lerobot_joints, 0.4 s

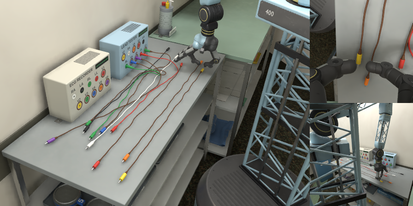R joints 76 61 -1 131 12 -19 -38, 138 -420 43, -5 -11 -99, 64 -76 5, 16, tips 0 -21 158, 30 125 156, 0 18 160, -30 123 158. Torso joints 756. Base. Camera 1052 678 790, -42 -70 -57, -87 49 4
{"j1.pos": 75.9, "j2.pos": 61.4, "j3.pos": -0.6, "j4.pos": 131.4, "j5.pos": 12.3, "j6.pos": -18.7, "j7.pos": -38.1, "grip.pos": 10, "thumb_x.pos": 0.0, "thumb_y.pos": -21.0, "thumb_z.pos": 157.7, "index_x.pos": 30.3, "index_y.pos": 125.1, "index_z.pos": 156.3, "middle_x.pos": 0.0, "middle_y.pos": 18.2, "middle_z.pos": 159.8, "ring_x.pos": -30.3, "ring_y.pos": 123.5, "ring_z.pos": 158.1, "t1.pos": 756.0, "forward.pos": 0.0, "left.pos": 0.0, "turn_left.pos": 0.0}

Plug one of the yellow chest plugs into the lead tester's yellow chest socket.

{"j1.pos": 76.2, "j2.pos": 66.4, "j3.pos": -0.5, "j4.pos": 128.3, "j5.pos": 11.4, "j6.pos": -20.7, "j7.pos": -37.7, "grip.pos": 11, "thumb_x.pos": 0.0, "thumb_y.pos": -21.0, "thumb_z.pos": 157.5, "index_x.pos": 30.3, "index_y.pos": 125.0, "index_z.pos": 156.4, "middle_x.pos": 0.0, "middle_y.pos": 18.3, "middle_z.pos": 159.7, "ring_x.pos": -30.3, "ring_y.pos": 126.6, "ring_z.pos": 155.3, "t1.pos": 756.1, "forward.pos": 0.1, "left.pos": 0.0, "turn_left.pos": 0.0}
